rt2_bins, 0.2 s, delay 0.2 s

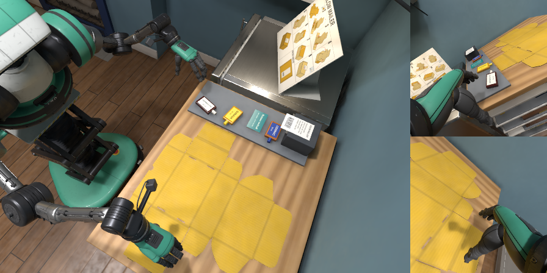R 711 -199 943, -10 0 -100, 100 -1 -10, 96, tips 15 -12 123, 21 106 124, 4 106 125, -13 107 122, -28 104 102. L 472 385 949, 27 -17 -95, -96 1 -27, 96, tips 15 12 123, 21 -106 124, 4 -106 125, -13 -107 122, -28 -104 102. Base. Camera 815 -237 1724, -17 45 -87, 88 46 6

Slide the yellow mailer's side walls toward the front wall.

0 128 128 121 128 128 128 0 128 128 128 128 128 128 128 128 128 128 128 128 128 128 128 158 106 125 133 138 129 0 128 128 128 128 128 128 128 128 128 128 128 128 128 128 128 128 128 128
